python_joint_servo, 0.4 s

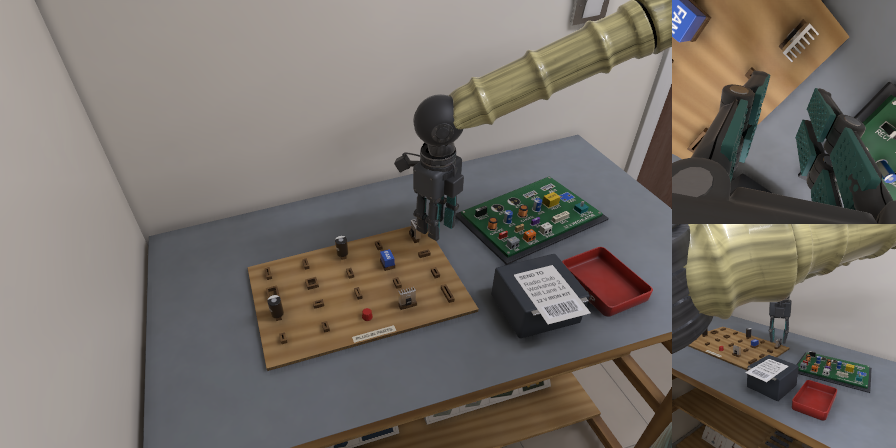R joints 114 47 51 108 -81 -66 47, 715 -257 82, 0 -1 -100, 11 -99 1, 36. Torso joints 680. Base. Camera 170 311 766, 65 -40 -65, -59 -80 -9
arm.servo_j([1.984, 0.822, 0.891, 1.881, -1.405, -1.157, 0.820])
arm.gripper.move(0.036)
torso.move(0.680)
base.move(0.000, 0.000, 0.000)

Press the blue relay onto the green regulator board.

arm.servo_j([1.947, 0.652, 0.917, 1.813, -1.356, -1.109, 1.308])
